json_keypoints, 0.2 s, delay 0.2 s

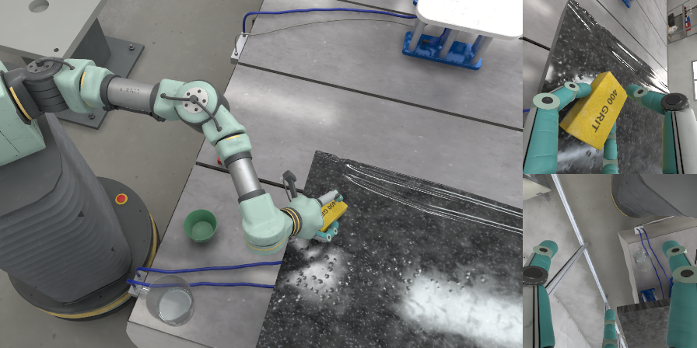R 414 -90 631, 0 0 -100, 0 100 0, 142, tips 0 -82 147, 71 41 147, -71 41 147. L 550 654 376, -10 78 -62, -8 61 79, 56, tips 0 34 147, 32 -18 147, -32 -18 147. Camera 830 310 1306, -41 24 -88, 48 88 2
{"right": {"points": [414.2, -89.4, 750.5, 413.8, -170.6, 630.6, 413.9, -8.5, 630.4], "thumb": [0.0, -81.8, 146.7], "index": [70.7, 40.8, 146.7], "middle": [-70.7, 40.8, 146.7]}, "left": {"points": [561.7, 559.8, 449.5, 546.5, 676.7, 405.3, 552.7, 630.4, 345.7], "thumb": [0.0, 33.6, 146.5], "index": [32.2, -18.3, 147.0], "middle": [-32.4, -17.9, 146.9]}}

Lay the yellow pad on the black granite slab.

{"right": {"points": [414.0, -89.2, 750.5, 413.8, -170.3, 630.6, 413.8, -8.2, 630.5]}, "left": {"points": [570.8, 542.5, 417.1, 555.4, 654.7, 367.2, 560.7, 617.7, 319.3], "thumb": [0.0, 33.4, 146.5], "index": [-11.6, -12.7, 126.9], "middle": [10.7, -11.7, 126.9]}}
